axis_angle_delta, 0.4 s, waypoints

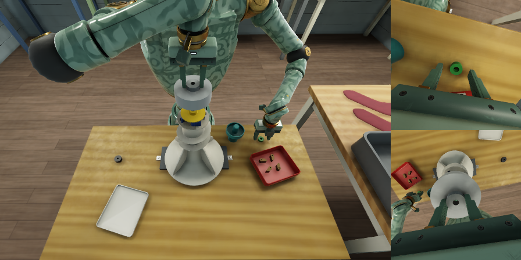R 354 -108 450, -1 -1 -100, -34 -94 1, 38. L 385 240 26, -1 1 -100, 36 93 1, 56. Base. Camera 743 -247 794, -55 20 -81, 36 93 -1

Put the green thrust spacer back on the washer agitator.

right position: 0.4 -0.2 -3.6; rotation: -0.24 -0.95 -0.19 0.2; gripper: 2.8
left position: -0.1 0.0 -1.2; rotation: -0.37 -0.93 0.02 0.1; gripper: 1.6
base: 0.0 0.0 0.0
